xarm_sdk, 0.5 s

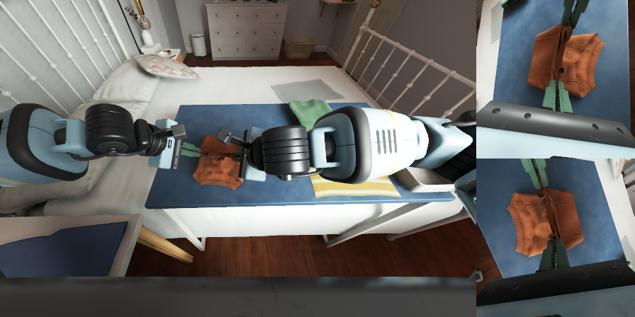R 494 -3 885, 56 34 -76, 82 -14 55, 4. L 513 122 884, 43 -49 -76, -83 12 -54, 4. Base. Head 0 52. Camera 212 0 1232, 62 0 -78, 0 -100 0
right.set_servo_cartesian([494.2, -3.0, 885.4, 144.0, -20.8, 95.1])
right.set_gripper_position(34)
left.set_servo_cartesian([512.8, 122.5, 883.8, -144.6, -20.7, -112.4])
left.set_gripper_position(32)
base.move(0.0, 0.0, 0.0)
head.move(0.0, 51.5)

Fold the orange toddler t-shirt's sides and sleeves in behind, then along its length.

right.set_servo_cartesian([472.8, -1.0, 847.3, 141.1, -19.8, 95.3])
right.set_gripper_position(36)
left.set_servo_cartesian([493.2, 124.9, 845.7, -141.7, -20.1, -113.5])
left.set_gripper_position(34)
base.move(-0.2, 0.0, 0.0)
